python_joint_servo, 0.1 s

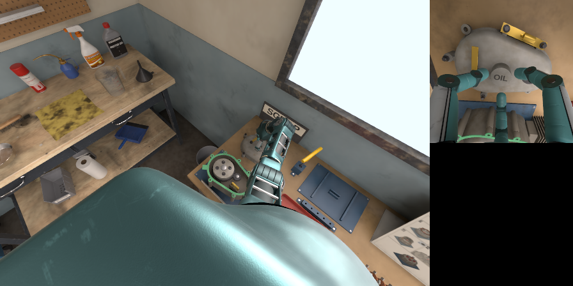R joints -18 36 50 33 -61 123, 576 214 84, 0 0 -100, -42 -91 0, 49, tips 0 -33 153, 29 17 153, -28 16 152. Torso joints 805. Base. Camera 77 49 864, 36 37 -86, 72 -69 0
arm.servo_j([-0.310, 0.635, 0.875, 0.570, -1.069, 2.152])
arm.gripper.move(0.049)
arm.move_thumb(0.000, -0.033, 0.153)
arm.move_index(0.029, 0.017, 0.153)
arm.move_middle(-0.028, 0.016, 0.152)
torso.move(0.805)
base.move(0.000, 0.000, 0.000)

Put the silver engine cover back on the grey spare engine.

arm.servo_j([-0.310, 0.660, 0.744, 0.607, -0.979, 2.082])
arm.gripper.move(0.050)
arm.move_middle(-0.029, 0.017, 0.152)
